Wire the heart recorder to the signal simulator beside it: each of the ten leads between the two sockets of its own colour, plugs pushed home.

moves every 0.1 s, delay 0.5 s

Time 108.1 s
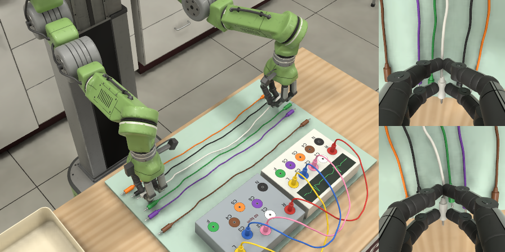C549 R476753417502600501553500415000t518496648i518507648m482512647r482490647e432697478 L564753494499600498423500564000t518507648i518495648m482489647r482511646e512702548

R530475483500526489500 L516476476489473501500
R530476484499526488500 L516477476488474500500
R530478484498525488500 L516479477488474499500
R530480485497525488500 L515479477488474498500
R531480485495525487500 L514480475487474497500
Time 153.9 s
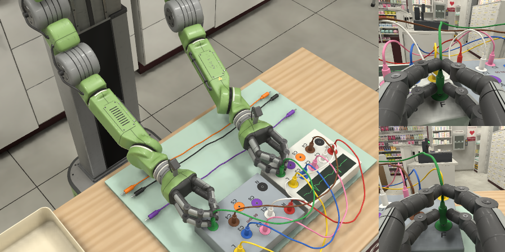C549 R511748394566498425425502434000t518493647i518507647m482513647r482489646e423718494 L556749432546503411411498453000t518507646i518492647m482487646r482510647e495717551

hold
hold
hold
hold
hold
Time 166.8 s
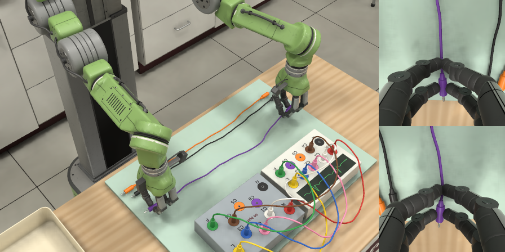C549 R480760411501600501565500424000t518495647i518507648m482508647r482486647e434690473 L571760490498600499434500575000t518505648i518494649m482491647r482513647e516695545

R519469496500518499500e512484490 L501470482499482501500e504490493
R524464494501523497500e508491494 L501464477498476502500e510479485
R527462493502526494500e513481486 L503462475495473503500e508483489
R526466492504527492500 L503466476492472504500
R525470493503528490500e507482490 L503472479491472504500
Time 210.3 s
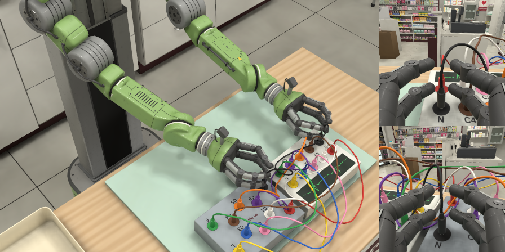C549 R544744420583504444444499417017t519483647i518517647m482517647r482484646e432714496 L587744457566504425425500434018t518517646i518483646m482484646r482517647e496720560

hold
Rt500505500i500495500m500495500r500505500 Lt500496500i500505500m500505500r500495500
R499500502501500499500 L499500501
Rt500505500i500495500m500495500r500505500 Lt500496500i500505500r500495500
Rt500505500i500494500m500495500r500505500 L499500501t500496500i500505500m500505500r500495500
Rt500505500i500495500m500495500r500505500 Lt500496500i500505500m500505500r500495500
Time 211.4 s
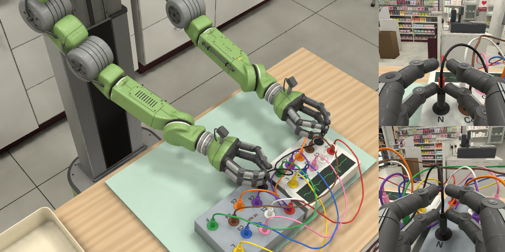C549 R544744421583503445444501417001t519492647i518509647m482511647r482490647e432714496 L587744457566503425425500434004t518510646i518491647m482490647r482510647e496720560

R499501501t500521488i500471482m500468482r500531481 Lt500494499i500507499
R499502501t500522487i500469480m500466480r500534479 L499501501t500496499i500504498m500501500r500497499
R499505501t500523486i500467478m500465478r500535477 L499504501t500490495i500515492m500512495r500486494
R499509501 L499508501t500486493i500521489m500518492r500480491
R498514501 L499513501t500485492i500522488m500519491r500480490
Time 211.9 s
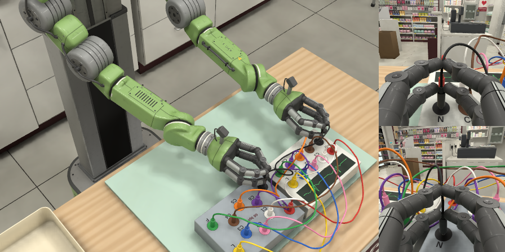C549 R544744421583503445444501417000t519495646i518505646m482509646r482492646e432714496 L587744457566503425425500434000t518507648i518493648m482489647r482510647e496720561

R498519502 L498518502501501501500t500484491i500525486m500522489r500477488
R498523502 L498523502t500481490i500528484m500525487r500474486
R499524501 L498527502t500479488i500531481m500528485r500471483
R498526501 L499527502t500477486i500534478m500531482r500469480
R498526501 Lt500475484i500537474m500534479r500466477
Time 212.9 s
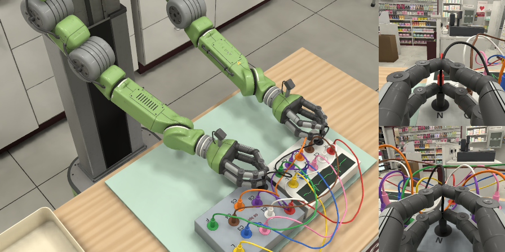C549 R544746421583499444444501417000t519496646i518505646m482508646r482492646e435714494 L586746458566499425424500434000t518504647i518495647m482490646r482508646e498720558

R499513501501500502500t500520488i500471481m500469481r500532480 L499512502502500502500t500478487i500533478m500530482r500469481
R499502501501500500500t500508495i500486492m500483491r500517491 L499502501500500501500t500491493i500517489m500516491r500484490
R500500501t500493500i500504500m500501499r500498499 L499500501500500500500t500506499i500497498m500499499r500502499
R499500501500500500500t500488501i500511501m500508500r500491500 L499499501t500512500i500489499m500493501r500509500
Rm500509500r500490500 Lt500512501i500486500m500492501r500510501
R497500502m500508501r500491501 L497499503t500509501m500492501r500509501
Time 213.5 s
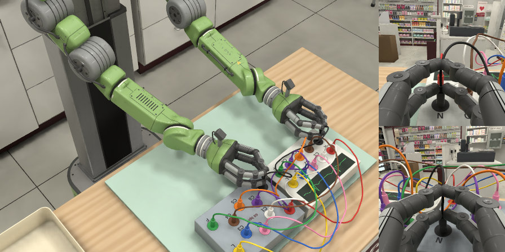C549 R543746421583498444444501417000t519496646i518505646m482508646r482492646e435714494 L586745458566499425425500434000t518504647i518495647m482491646r482508646e498720559

R493494505501500502500m500504500r500496500 L493495507501500501500t500502501i500496501m500497501r500504501
R487491509502499504500m500500501r500500501 L489492512503500503500r500500499
R482487513504499508500m500499500r500501500 L485487516507500506500t500499500m500501500r500498500
R478484514507500511500 L484483519510500508500
R477481513508501513500 L483481519511500509500
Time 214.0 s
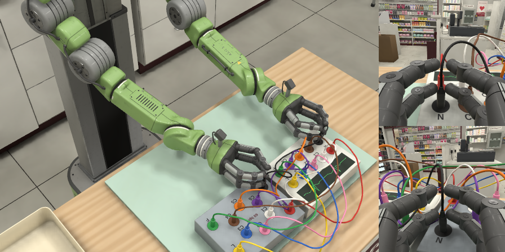C549 R544746421583499444444501417014t519484646i518514646m482516646r482485646e433715495 L586746458566500425425500434015t518516646i518485646m482484646r482516646e496721560

R477482511509501513500 L484482518512500511500
R476483509510501514500 L485483517513500512500
R469483506512502517500 L483483519516500513500
R460483503514504519500 L480484522518500515500
R454484501515505520500 L478484524519500516500
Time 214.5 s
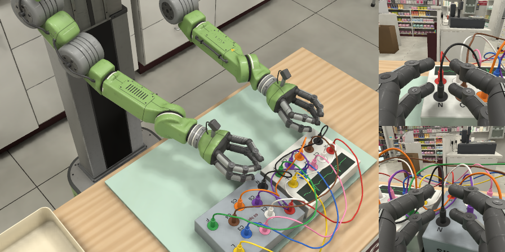C549 R536741426582513445444500417017t519483647i518516647m482517647r482483647e421712503 L580740465565514425425500434018t518517647i518483647m482483647r482517647e488719570

R451486499515506519500 L477486524518501516500
R451488498514507519500e497486500 L478488523518501515500e502489498
R455491497514507517500e502496496 L481490521517500514500e507488492
R466493497511506513500e505501494 L486493516514500512500e508488491
R477496497508504509500e505501494 L491495510509500508500e506489493
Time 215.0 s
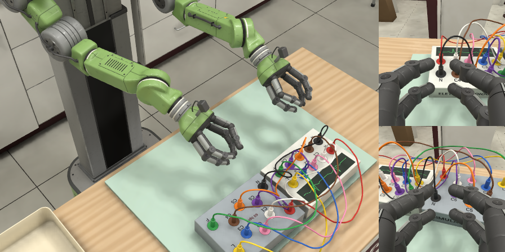C549 R517732429570550449440501420017t519483647i518516647m482517647r482483647e412703509 L570732476557550435425500434018t518517647i518483647m482483647r482516647e484713575

R488499498504503506500 L495498505505500504500
hold
hold
hold
hold
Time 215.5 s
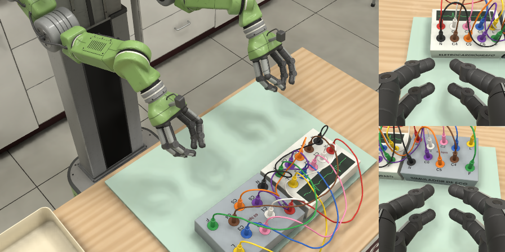C549 R498728429550574455433501426017t519483647i518516647m482517647r482483647e412699508 L561728485544574449424500435018t518517647i518483647m482483647r482516647e486706572

hold
R500501500 L500501500
hold
L500500501
hold
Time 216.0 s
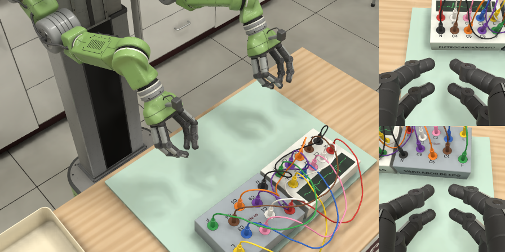C549 R496728428547577456431500427017t519483647i518516647m482517647r482483647e413699507 L560728486542577451424500435018t518517647i518483647m482483647r482516647e487706572

hold
hold
hold
hold
hold
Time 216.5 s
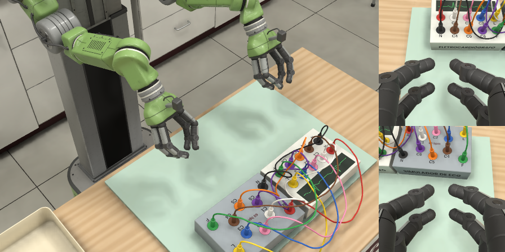C549 R496729428547577456431500427017t519483647i518516647m482517647r482483647e413699507 L560728486542577451424500435018t518517647i518483647m482483647r482516647e487706572

hold
hold
hold
hold
hold
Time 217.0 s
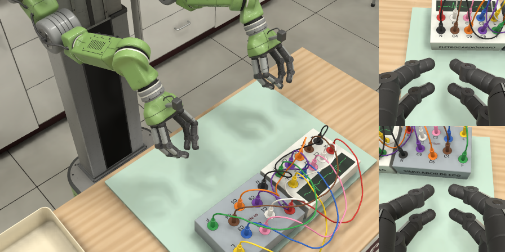C549 R496729428547577456431500427017t519483647i518516647m482517647r482483647e413699507 L560728486542577451424500435018t518517647i518483647m482483647r482516647e487706572

hold
hold
hold
hold
hold
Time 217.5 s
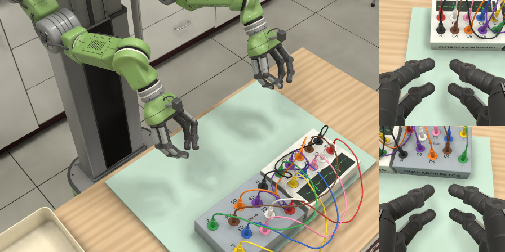C549 R496729428547577456431500427017t519483647i518516647m482517647r482483647e413699507 L560728486542577451424500435018t518517647i518483647m482483647r482516647e487706572

done
